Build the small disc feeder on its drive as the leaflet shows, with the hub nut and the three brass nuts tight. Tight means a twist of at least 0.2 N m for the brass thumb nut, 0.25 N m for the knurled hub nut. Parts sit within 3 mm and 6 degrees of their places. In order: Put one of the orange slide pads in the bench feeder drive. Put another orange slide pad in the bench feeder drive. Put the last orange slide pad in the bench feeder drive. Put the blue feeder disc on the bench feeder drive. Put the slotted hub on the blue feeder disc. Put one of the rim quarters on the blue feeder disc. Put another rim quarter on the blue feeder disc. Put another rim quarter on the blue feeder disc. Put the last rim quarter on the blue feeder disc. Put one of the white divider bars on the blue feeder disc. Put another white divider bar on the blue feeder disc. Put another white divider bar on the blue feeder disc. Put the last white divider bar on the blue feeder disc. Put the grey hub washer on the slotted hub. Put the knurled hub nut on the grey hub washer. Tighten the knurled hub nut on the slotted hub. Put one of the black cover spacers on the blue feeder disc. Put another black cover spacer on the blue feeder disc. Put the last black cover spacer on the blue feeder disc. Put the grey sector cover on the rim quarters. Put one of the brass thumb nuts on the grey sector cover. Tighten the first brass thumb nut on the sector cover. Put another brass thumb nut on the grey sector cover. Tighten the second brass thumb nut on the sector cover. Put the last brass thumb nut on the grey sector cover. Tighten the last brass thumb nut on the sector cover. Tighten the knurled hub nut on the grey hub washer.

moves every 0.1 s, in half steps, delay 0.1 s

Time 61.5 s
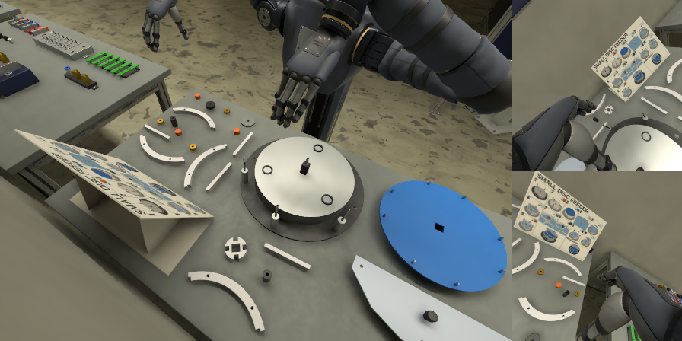C553 R433588445500600500429500430096t515488623i521606624m504606625r487607622l472604602e467534542 L522576351500600500571500570096t515512623i521394624m504394625r487393622l472396602e609562345

hold
R499500502
R493498508
R482496521499502502500
R470494536499504504500e495534532
R462496548498506506500e491550544
R457502557498506506500e488564547
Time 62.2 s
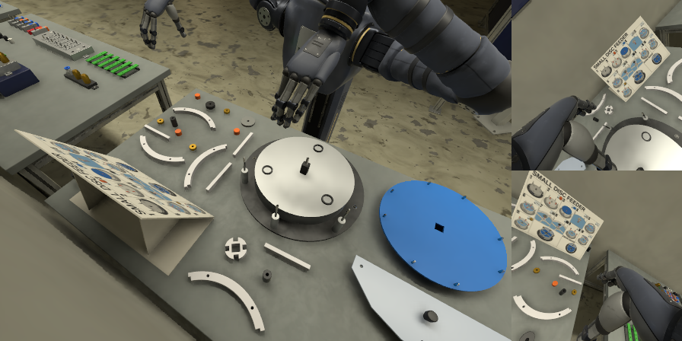C553 R427587452497600499427497432096t515488623i521606624m504606625r487607622l472604602e466542548 L522576351500600500571500570096t515512623i521394624m504394625r487393622l472396602e609562345

R452508564499506504500e487576549
R452516566499506502500e486588546
R455526563499506502500e484598539
R459536556e483602526
R463542544e480608514
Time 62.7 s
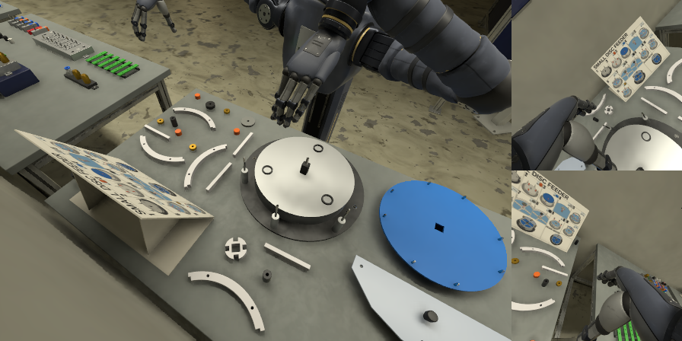C553 R416591467495600497424494435096t515488623i521606624m504606625r487607622l472604602e462567559 L522576351500600500571500570096t515512623i521394624m504394625r487393622l472396602e609562345

R470548532503500499500
R477550517503498497500
R483550505504494495500e478588478
R489546496504494495500e480578472
R495538490503494497500e485568471
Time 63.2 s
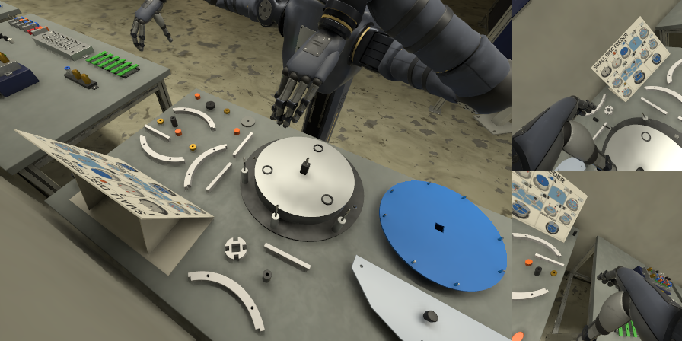C553 R409605473499600498426498433096t515488623i521606624m504606625r487607622l472604602e456593556 L522576351500600500571500570096t515512623i521394624m504394625r487393622l472396602e609562345

R498530487503494499500e488556473
R501522485503494499500e490540475
R500514489e491524482
R500504494e495510490
hold
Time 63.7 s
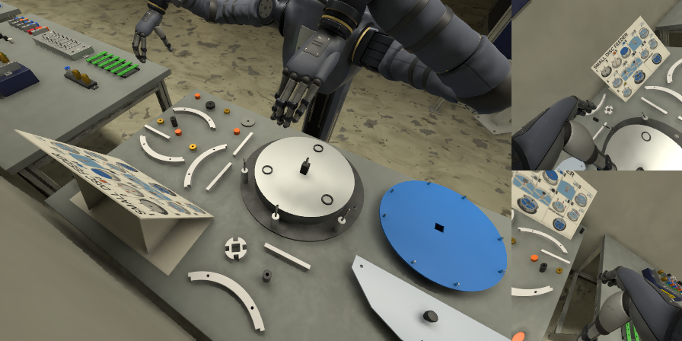C553 R408611470500600500428500430096t515488623i521606624m504606625r487607622l472604602e453603550 L522576351500600500571500570096t515512623i521394624m504394625r487393622l472396602e609562345

hold
hold
R500500500
hold
Li501500500r500508501l500501501
Li502500500m501500500r500538496l502520507
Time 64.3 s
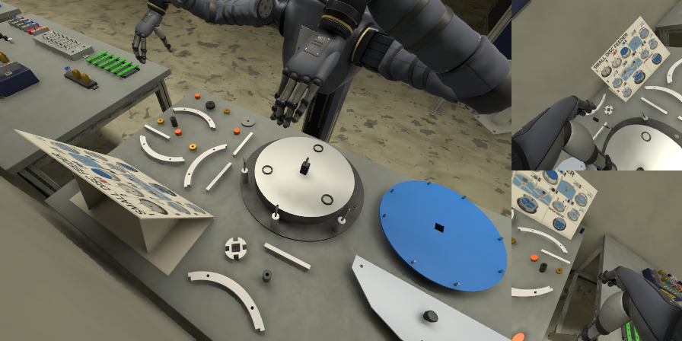C553 R408611470500600500428500430096t515488623i521606624m504606625r487607622l472604602e453603550 L522576351500600500571500570096t515512623i521394624m504394625r488395622l472396602e609562345

Li502500500m502500500r502562471l505552498
Lr502551451l507561471
Lr503523453l505538452
Ll502511465
Ll500499484
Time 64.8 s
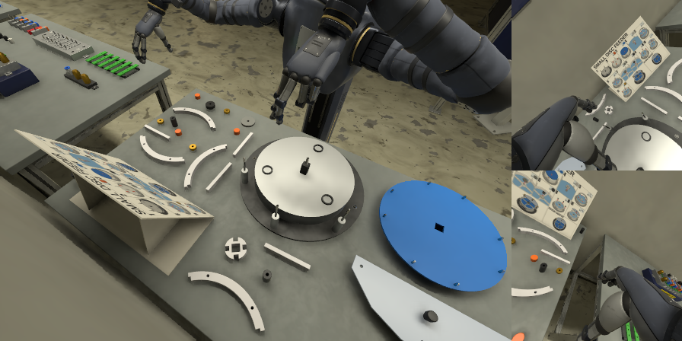C553 R408611470500600500428500430096t515488623i521606624m504606625r487607622l472604602e453603550 L522576351500600500571500570096t515512623i523394624m506394625r490460568l479461563e609562345

Lr500500498
L494494513500504500500t500492501i500511501m500508500r500500499l500500497
L482486534500512500500t500488501i500515501m500512500
L467484558500520500500t500487501i501513500m500512500
L453490581500528500500t500488500i501511500m500512500
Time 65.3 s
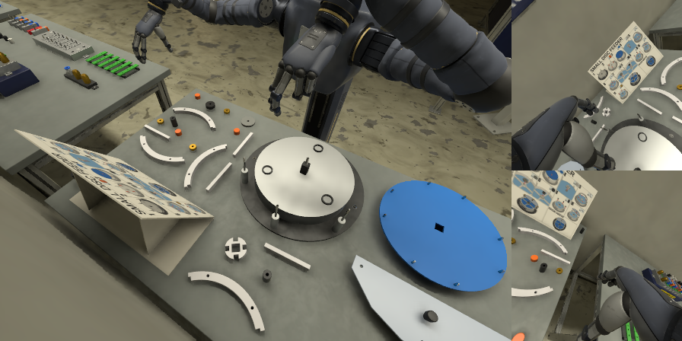C553 R409611470500600500428500430096t515488623i521606624m504606625r487607622l472604602e453603550 L518574358500600500577500564078t515501624i523409625m506405625r490460566l478461560e605560345

L447498592500530500500t500487500i500512500m500512500
L446502594500530500500t500488500i500512500m500512500e437478510
L448500594500530500500t500488500i500512500m500512500
L448498594502530501500t500490500i500505500m500512500
L448502594502530501500t500492500i500505500m500505500
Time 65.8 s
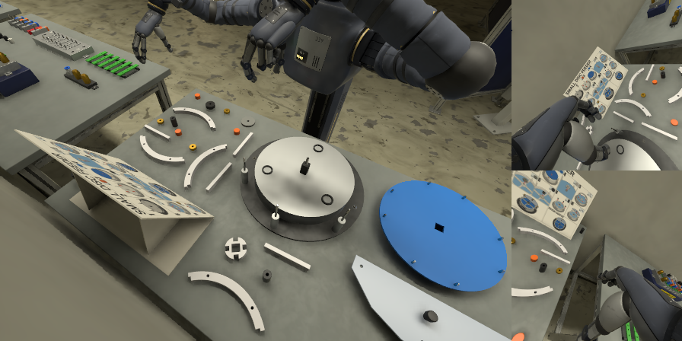C553 R408611470500600500428500430096t515488623i521606624m504606625r487607622l472604602e453603550 L502574386500600500593500537039t515481624i524426625m506426625r490460566l478461560e586554347

L446510594502532501500t500498500m500504500
L450526589500532500500t500501500i500501500m500501500e434498519
L455546580499530502500t500496499i500503499m500504499r500500499
L462568567501530503500t500498500i500501500m500501500
L469584553502530501500t500495500i500502500m500502500
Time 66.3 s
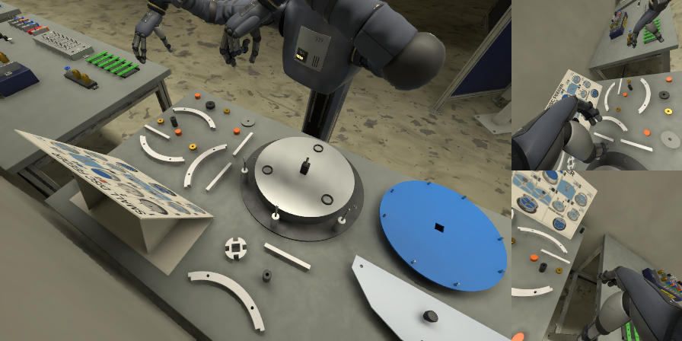C553 R408611470500600500428500430096t515488623i521606624m504606625r487607622l472604602e453603550 L490583406500600500599500512032t515477624i524430625m506430625r490460566l478461559e569556352

L477596541500530500500t500501500i500499500m500499500
L483600532500530500500t500501500i500499500
L486602527502530501500e487562489
L489604519502530501500e493564489
L493606514501530503500e497570490
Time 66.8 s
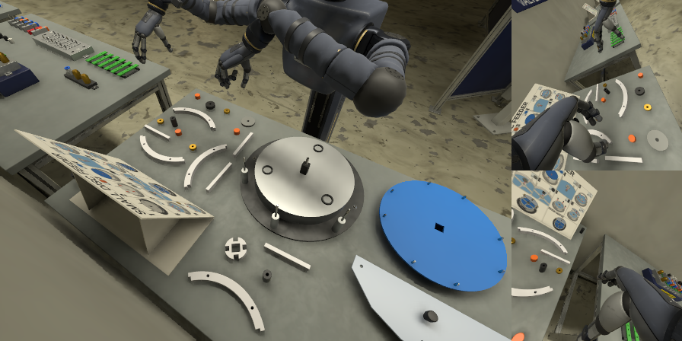C553 R408611470500600500428500430096t515488623i521606624m504606625r487607622l472604602e453603550 L485611415501600500599499483033t515477624i524429625m506429625r490460566l478461559e562573350

L494608511499530502500e498570493
L495608507500530500500
L496606505502530501500
L499596504502528501500
L501578503500522500500
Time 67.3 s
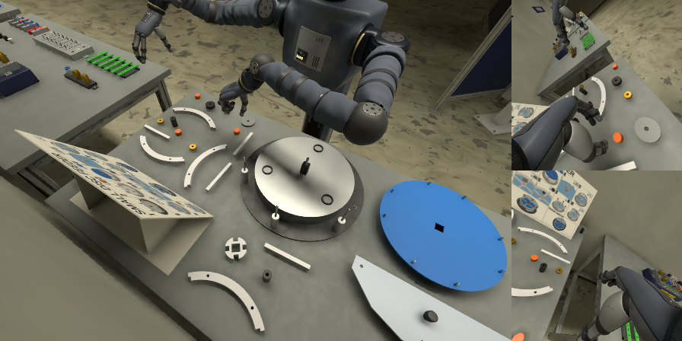C553 R408611470500600500428500430096t515488623i521606624m504606625r487607622l472604602e453603550 L484641417501600500589500455033t515477624i524429625m506429625r490460566l478461559e562591349

L500554500499514502500
L500532500499508502500
L500516500500504500500
L500506500
hold
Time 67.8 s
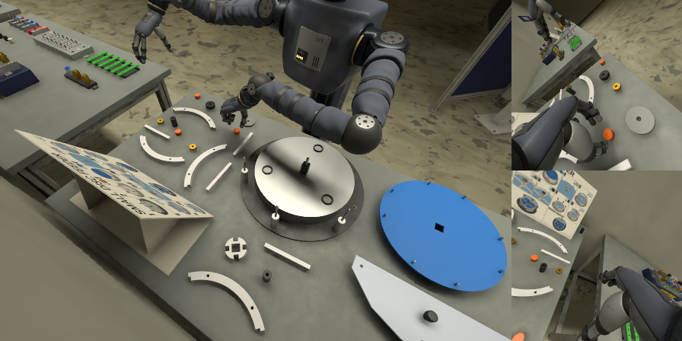C553 R408611470500600500428500430096t515488623i521606624m504606625r487607622l472604602e453603550 L484648417500600500586500450033t515477624i524429625m506429625r490460566l478461559e563597349

hold
hold
L500512500500502500500
L501526498e502508501
L503532499
L502532501
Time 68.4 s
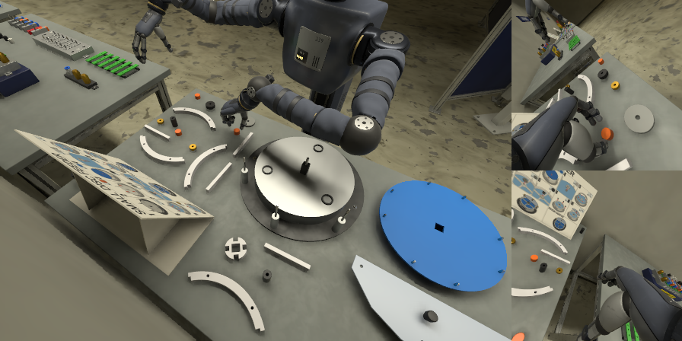C553 R408611470500600500428500430096t515488623i521606624m504606625r487607622l472604602e453603550 L484651417500600500586500449033t515477624i524429625m506429625r490460566l478461559e563598349

L500526500
L500518500t500496500i500504500m500503500
L500510500t500488500i500511500m500511500
Li500511500m500511500
Lt500497500i500501500m500501500
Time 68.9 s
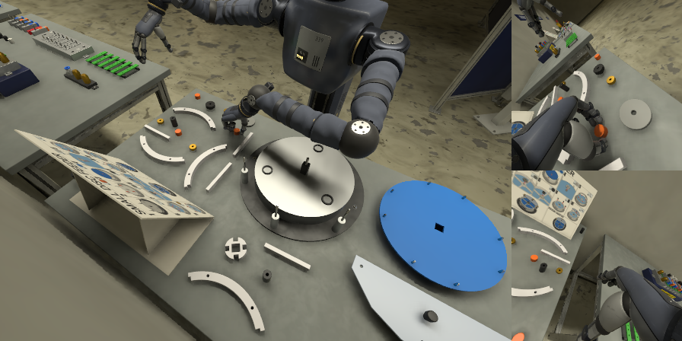C553 R408611470500600500428500430096t515488623i521606624m504606625r487607622l472604602e453603550 L484656417500600500586500449019t515470624i524436626m506436625r490460566l478461559e563601350

Lt501492497i499503498m500501498r500500499l501499499
Lt502483494i498507497m500505497r500500497l501500497
Lt502481493i498510497m500508496l501500497
Lt502483494m500508497r500500497
Lt502483494i498512497m500509497r500500497l501500498
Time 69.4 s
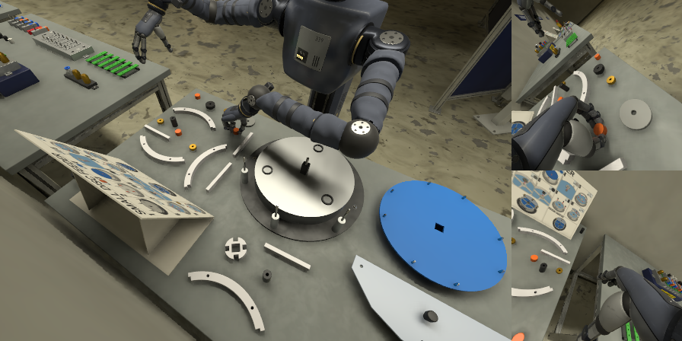C553 R408611470500600500428500430096t515488623i521606624m504606625r487607622l472604602e453603550 L484656417500600500586500449016t515467623i524436625m506436624r490460563l479461557e563601350

Ll500500498
Lr500500497l500500498
Ll500500498
Lr500499497l500499498
L500494500
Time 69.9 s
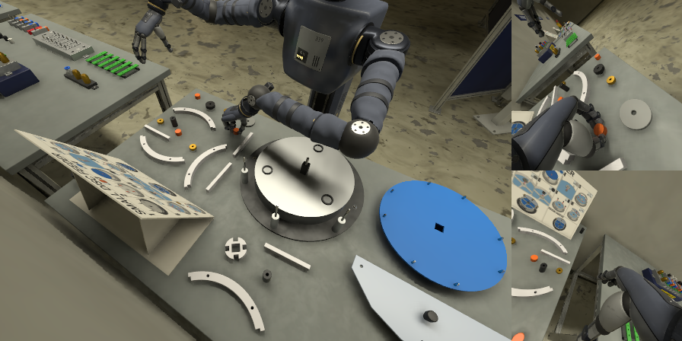C553 R408611470500600500428500430096t515488623i521606624m504606625r487607622l472604602e453603550 L484656417500600500586500449016t515468624i524437626m506437624r491460558l479460553e563601350

L501470498500502500500
L503442499500504500500r499499499l500499499
L506416494500510500500
L511402487500516500500
L522400474500518500500r500499499l500499499e524440485
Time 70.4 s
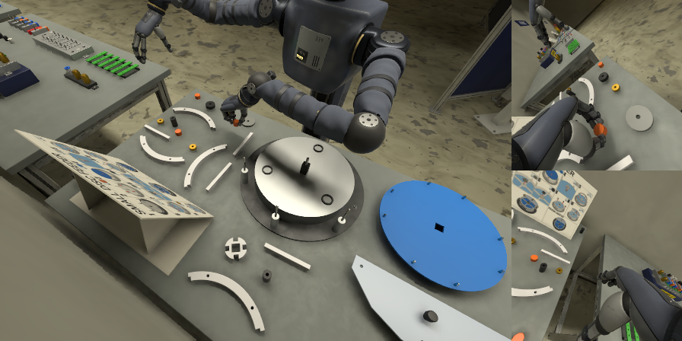C553 R408611470500600500428500430096t515488623i521606624m504606625r487607622l472604602e453603550 L485640415500600500582500443016t515468624i524437626m506437624r490458557l478459552e565592348

L532408462500518500500
L544422447501518498500
L553440434501518498500
L560460424501516498500
L566478419501516498500
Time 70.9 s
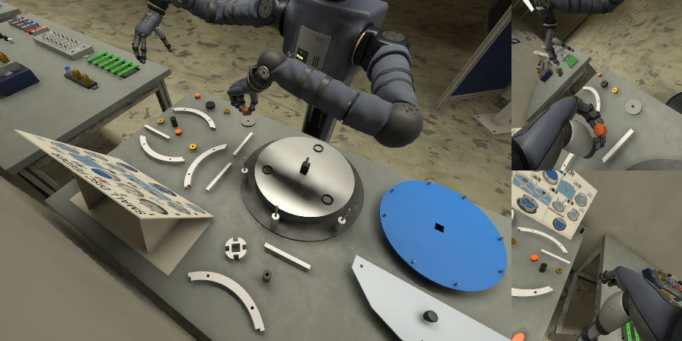C553 R408611470500600500428500430096t515488623i521606624m504606625r487607622l472604602e453603550 L498620400500600500572500431016t515468624i524437626m506437624r490458556l478458551e581584342

L569492416501518498500
L569500416500518500500e585510492
L568502415500518500500e582506497
L568502414499518497500
L568502414499518497500
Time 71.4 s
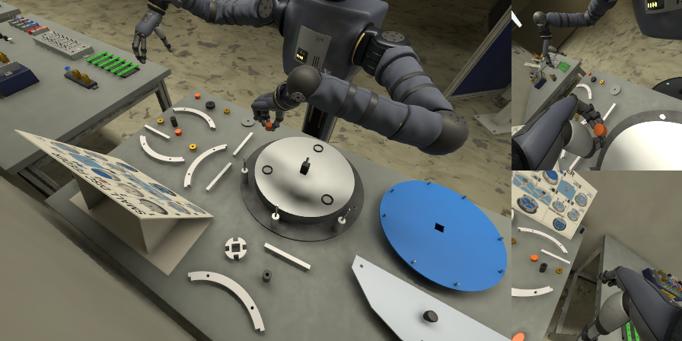C553 R408611470500600500428500430096t515488623i521606624m504606625r487607622l472604602e453603550 L516619378499600500559500420016t515468624i524437626m506437624r490458556l478458551e603587341

L568504415501518498500
L568502415501518498500
L569502416499516497500e548496508
L569504416499516497500
L568506415499518497500
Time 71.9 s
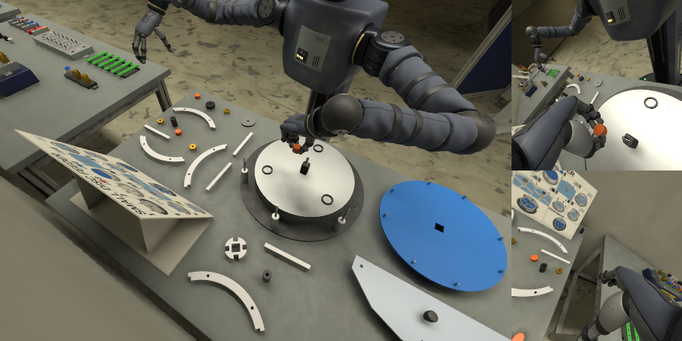C553 R408611470500600500428500430096t515488623i521606624m504606625r487607622l472604602e453603550 L537619354499600500544500410016t515468624i524437626m506437624r490458556l478458551e618588343

L568514415501518498500
L565526417499518497500
L560544426499518497500
L552560436499516497500e513508505
L534564457498514499500
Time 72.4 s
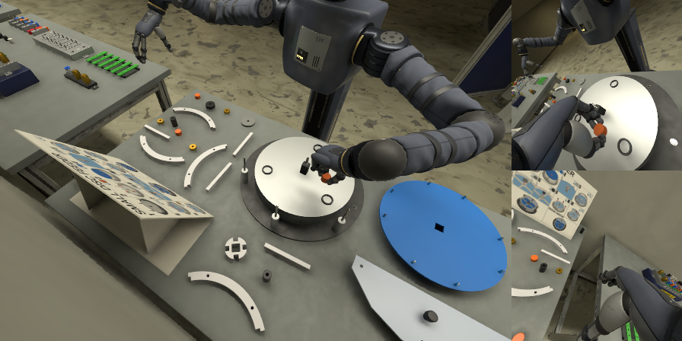C553 R408611470500600500428500430096t515488623i521606624m504606625r487607622l472604602e453603550 L553630334500600500529500404016t515468624i524437626m506437624r490458556l478458551e624590345

L518556479498510499500
L507542492499506497500
L503526499
L500512500500502500500
hold
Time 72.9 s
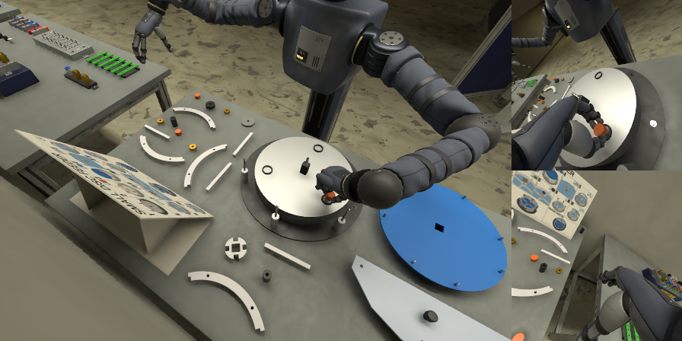C553 R408611470500600500428500430096t515488623i521606624m504606625r487607622l472604602e453603550 L554638333500600500525500403016t515468624i524437626m506437624r490458556l478458551e624593345

hold
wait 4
L499502502t501483494m500507497r500499500
L497504503
L495506502
L497508501
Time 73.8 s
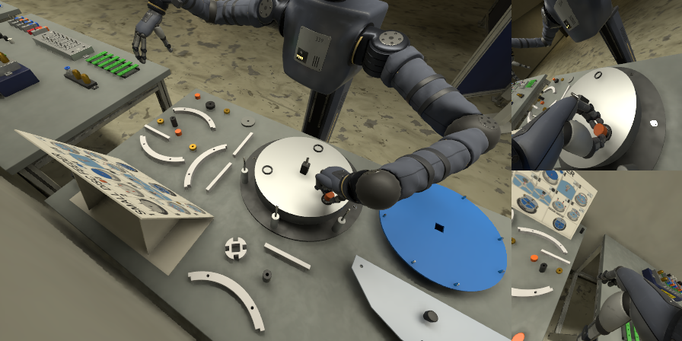C553 R408611470500600500428500430096t515488623i521606624m504606625r487607622l472604602e453603550 L553639333500600500525500403016t515468624i524437626m506437624r490457556l478458551e624593345

L500508500
L500508500
L500508500
L500510500
L500508500
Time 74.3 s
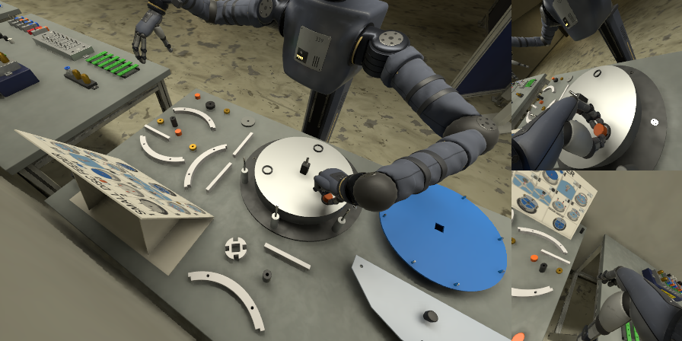C553 R408611470500600500428500430096t515488623i521606624m504606625r487607622l472604602e453603550 L553641333500600500525500403016t515468624i524437626m506437624r490457556l478458551e624594345

hold
hold
hold
L500504500
hold
L500506500
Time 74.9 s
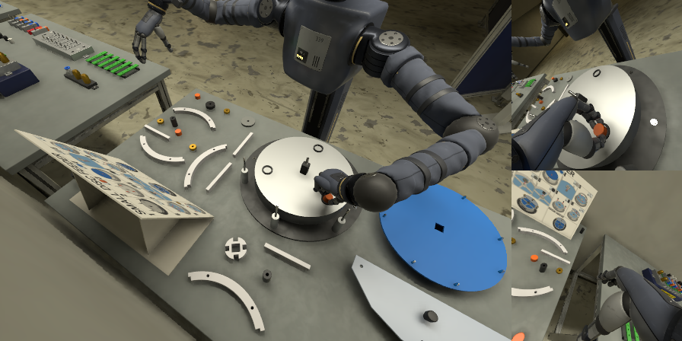C553 R408611470500600500428500430096t515488623i521606624m504606625r487607622l472604602e453603550 L554641333500600500525500403016t515468624i524437626m506437624r490457556l478458551e624594345

hold
hold
hold
Lt502487496i499509497m500505499
Lt501496499i500503499m500502500
L500504500t500501500i500499500m500499500
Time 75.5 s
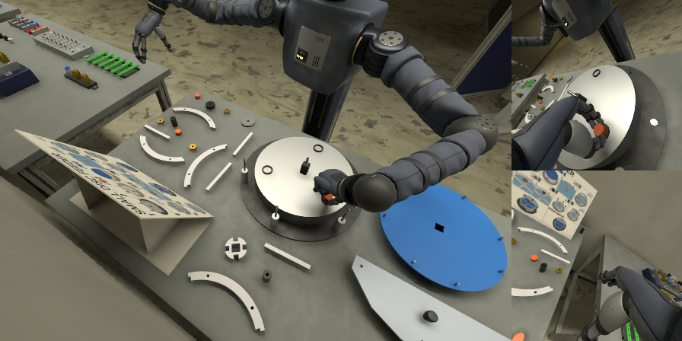C553 R408611470500600500428500430096t515488623i521606624m504606625r487607622l472604602e453603550 L554642333500600500525500403017t515469624i524437625m506437624r490457556l478458551e624594345

Lt500502500i499497500m500498500
Lt500502500i499496500m500496500
Lt500503500i500495500m500494501
Lt500505500i500494500m500491501r500502503l500502504
Lt500505500i500496500m500490502r500501503l500501503
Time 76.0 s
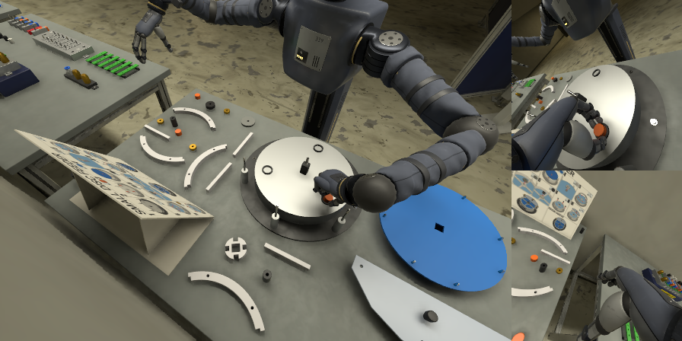C553 R408611470500600500428500430096t515488623i521606624m504606625r487607622l472604602e453603550 L554642333500600500525500403024t515473624i524432625m506435623r490457556l478458551e624594345

L500498500m500490502r500502506l501502505
L500478500m500500501r500500504l500500503
L500456500m500503500r500500504l500500503
L500432500r500500502l500500502
L500418500r500500502
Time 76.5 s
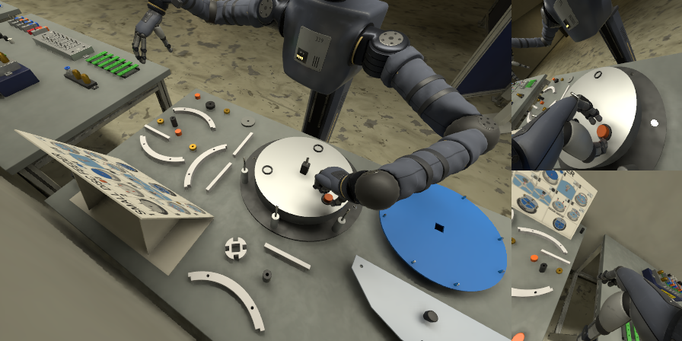C553 R408611470500600500428500430096t515488623i521606624m504606625r487607622l472604602e453603550 L554633333500600500525500403033t514477624i523429625m506428625r490459564l478460558e624592345

L500410500m500501500r500500502l501500501e491468495
L502416501l501500501
L502448501r500501501
Ll500501501
L501500498
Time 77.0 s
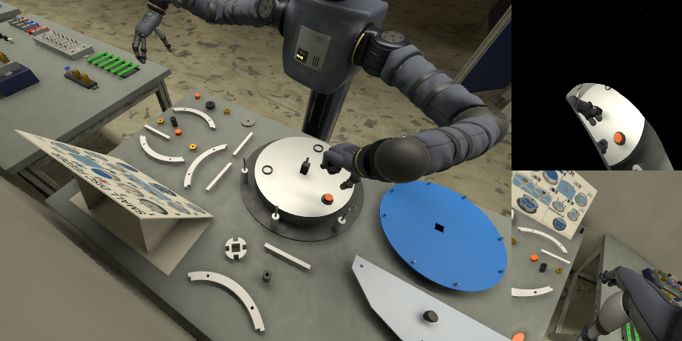C553 R408611470500600500428500430096t515488623i521606624m504606625r487607622l472604602e453603550 L554617333500600500525500403033t514477624i523429625m506429625r490460566l479461559e622587344

hold
hold
B500500503
B500500510
B500500518
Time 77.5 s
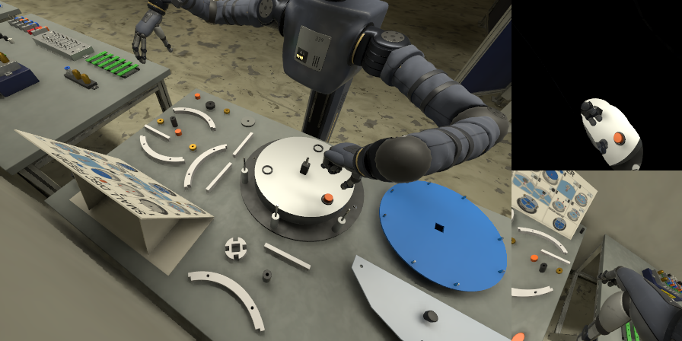C553 R408611468500600500429500429096t515488623i521606624m504606625r487607622l472604602e452603549 L555617333500600500526500403033t514477624i523429625m506429625r490460566l478461560e624587345

B500500525
R501500498500498500500 B500500531
R501500498 L502500501 B500500537
L502500501 B500500543
B500500549
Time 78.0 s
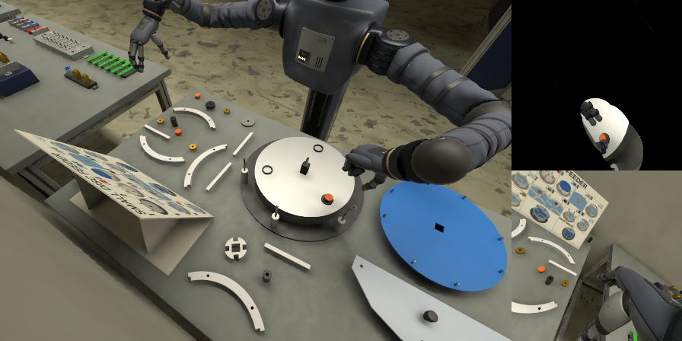C553 R410611450500600500438500422096t515488623i521606624m504606625r487607622l472604602e444603533 L571617332500600500536500407033t514477624i523429625m506429625r490460566l478461560e640587352

L503500499 B500500555
R501500498 B500500561
B500500565
B500500569
R502500501 B500500573
